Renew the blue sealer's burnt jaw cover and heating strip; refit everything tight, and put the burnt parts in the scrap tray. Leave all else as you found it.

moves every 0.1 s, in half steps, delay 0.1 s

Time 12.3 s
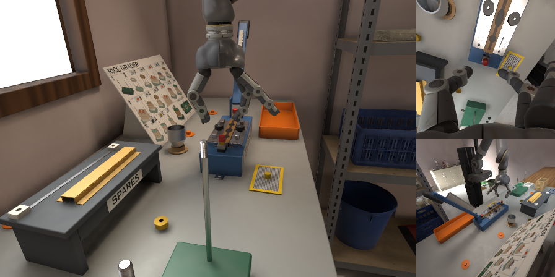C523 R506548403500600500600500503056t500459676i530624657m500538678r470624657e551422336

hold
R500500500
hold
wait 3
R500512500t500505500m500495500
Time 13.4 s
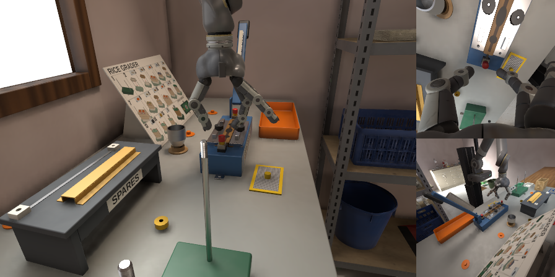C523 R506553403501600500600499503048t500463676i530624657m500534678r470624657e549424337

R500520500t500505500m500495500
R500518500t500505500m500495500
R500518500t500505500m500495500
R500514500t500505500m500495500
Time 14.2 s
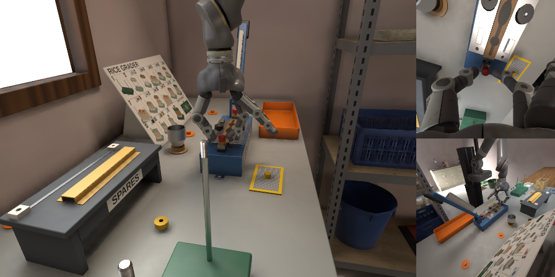C523 R506561403500600500600500503024t500475676i530624657m500522678r470624657e545427339

Rt500505500m500496500
Rt500505500m500495500
Rt500505500m500495500
Rt500501500m500499500
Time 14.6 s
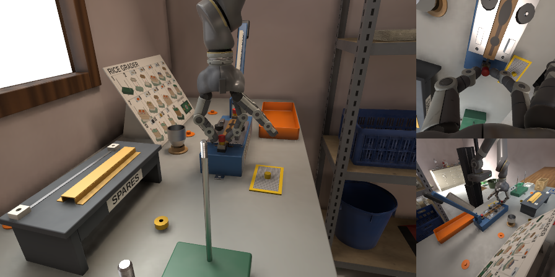C523 R506561403500600500600500503016t500479676i530624657m500518678r470624657e545428339

Rt500511495i500497502m500483492r500497502
Rt500523489i500494505m500466482r500494505
Rt500531483i500492506m500455471r500492506
Ri500492506m500456473r500492506
Rt500530484i500492506r500492506
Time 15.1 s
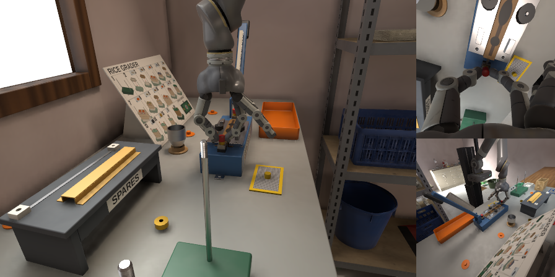C523 R506561403500600500600500503010t500482675i530617662m500515677r470617662e545428339

Ri500492505m500456473r500492505
R502494500i500492505r500492505
R502490500i500492505r500492505
R502484500i500493504r500493504
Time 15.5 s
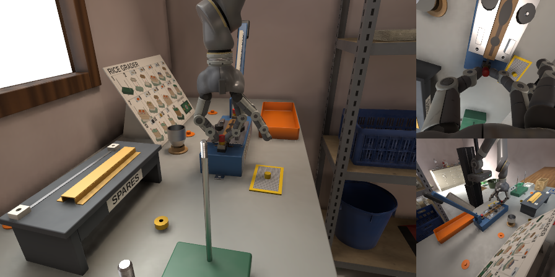C523 R506561403501600500600499503010t500482675i530608669m500516677r470608669e545428339

R502478502i500493504m500456472r500493504
R500476500t500529485i500493504r500493504
R498482498
Ri500494503r500494503
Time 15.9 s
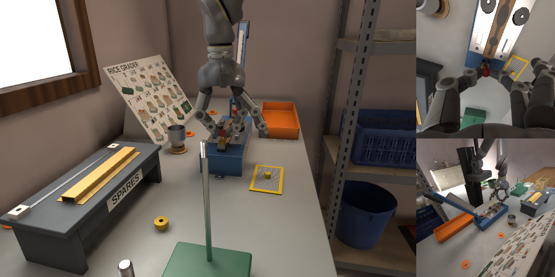C523 R506557403500600500600500503010t500483674i530600674m500516677r470600674e547425338

hold
R500500500
hold
R500498502t500527487i500499501m500458475r500499501
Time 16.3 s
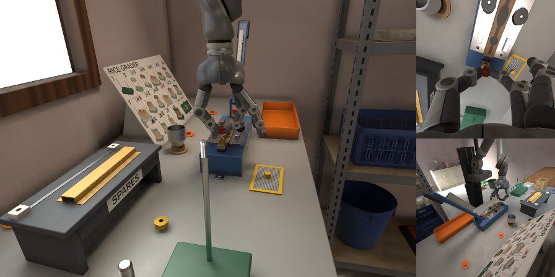C523 R506556403500600500600500503010t500483674i530595676m500516677r470595676e547425338

R495492507500494500500t500522490i500498501m500465481r500498501
R488488514500488500500t500516494i500497501m500472487r500497501
R483488520500478500500t500512496i500498501m500479491r500498501
R482492524500470500500t500510497m500483493
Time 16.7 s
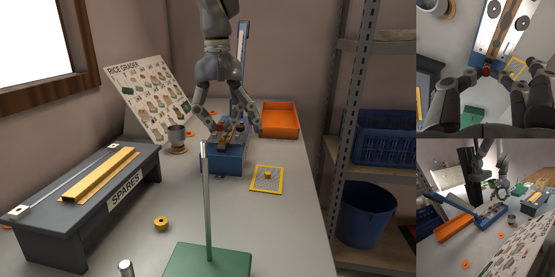C523 R503554406500600500599500513011t500481675i530593677m500516677r470593677e547425340

R482496524500466502500t500509497i500501500m500485494r500501500
R480498523500466502500t500508497m500487495
R481498521500466500500i500501499m500489496r500501499
R481498521500466500500t500507498m500490496
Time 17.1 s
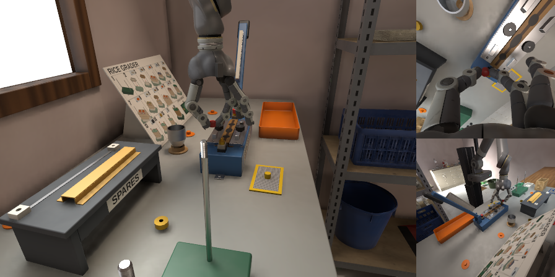C523 R499553411500600500592500538012t500481676i530593677m500516678r470593677e546427346

R480498523500464500500t500506498
R480498523500464502500m500491496
R480500523500466502500m500491497
R482500524500466500500t500506498
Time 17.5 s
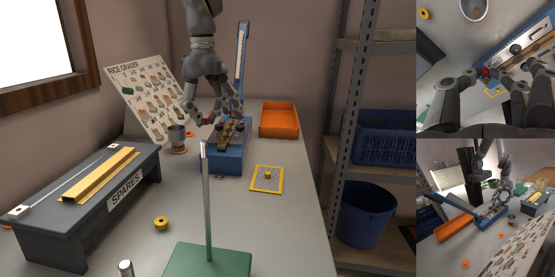C523 R495553416500600500578500562013t500480676i530594676m500516677r470594676e545428352

R480504523500464500500
R480506523500464500500
R483508522500466500500m500491497
R483512520500466502500
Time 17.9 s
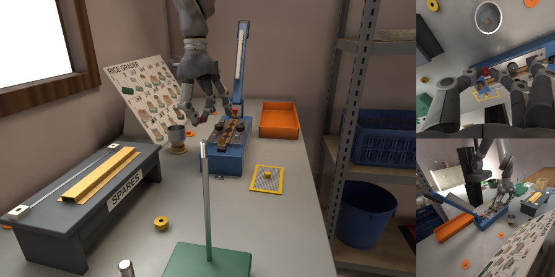C523 R490554421500600500558500581013t500481676i530594676m500517678r470594676e544432358

R485516520502466502500
R485518518502466500500t500505498
R486520514500466500500
R488522514500468500500
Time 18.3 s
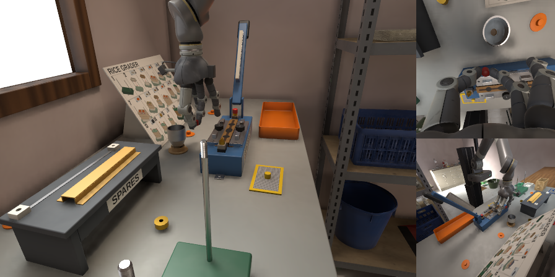C523 R487558425500600500537500593013t500480676i530594676m500517678r470594676e543434362

R490524513500478500500
R492532511500488500500
R488556512500494502500
R490580513
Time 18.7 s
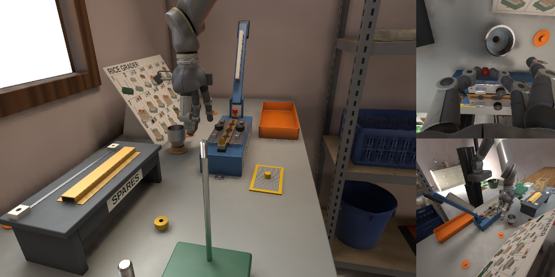C523 R485567428500600500523500597013t500480676i530594676m500517678r470594676e539442368

R493578509
R497560504
R500536500
R500520500
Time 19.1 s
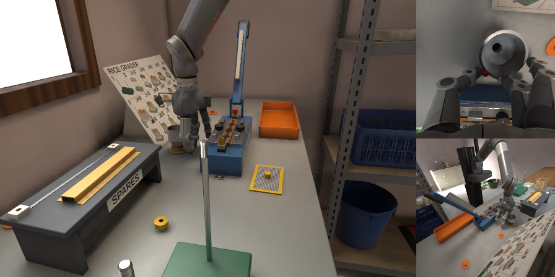C523 R484581429500600500523500597013t500480676i530594676m500517678r470594676e535450372

R500510500
hold
hold
hold
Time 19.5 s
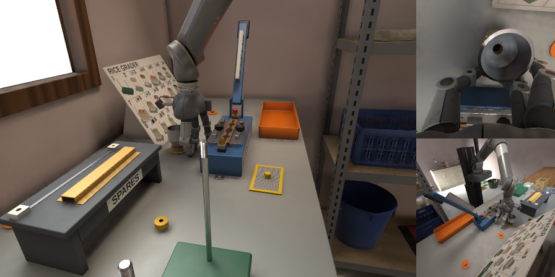C523 R484582429500600500523500597013t500480676i530594676m500517678r470594676e535451372

Rt500504499m500494498
Rt500501499m500498499
Rt500499500m500501500
Rt500498500m500502500
Rt500497500m500503500
Rt500495500m500504500
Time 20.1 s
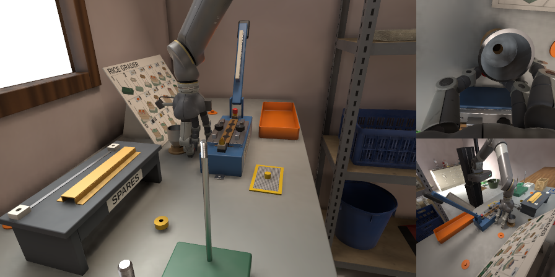C523 R484582429500600500523500597017t500479676i530594676m500519678r470594676e535451372

Rt500489500i500514493m500510500r500514493
Ri500520489r500520489
Rm500507500
Rt500497500i500515490r500515490
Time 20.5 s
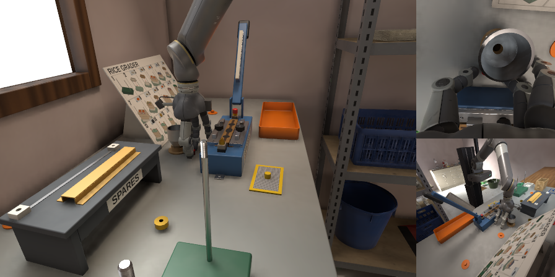C523 R484582429500600500523500597034t500470676i530608669m500528678r470608669e535451372

Ri500512492r500511492
R500498500i500510492r500510492
R500496500
R500494500i500503497
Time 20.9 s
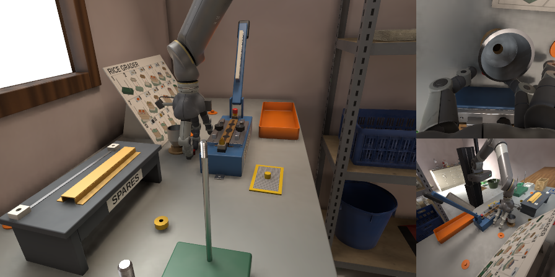C523 R484582429500600500523500597038t500468676i530622659m500529678r470622659e535450372

R500488500
R500474500r500501499
R500458500500502500500
R502436500500508500500
